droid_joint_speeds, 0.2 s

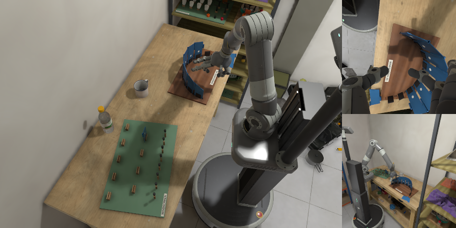R joints 36 20 -35 127 32 40 -111, 281 -400 159, 23 -6 -97, 97 -6 24, 48, tips 0 -38 167, 30 121 160, 0 33 166, -30 122 159. Torso joints 859. Base. Camera 361 697 1338, 9 -55 -83, -99 -15 0

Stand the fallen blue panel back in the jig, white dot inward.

[0.63, 0.29, 0.08, -0.35, 0.13, 0.26, -0.65, 0.62, 0.000, 0.002, -0.005, 0.000, 0.000, 0.000, 0.000, 0.000, 0.000, 0.000, 0.000, 0.000, 0.000, 0.000, 0.000, 0.00]
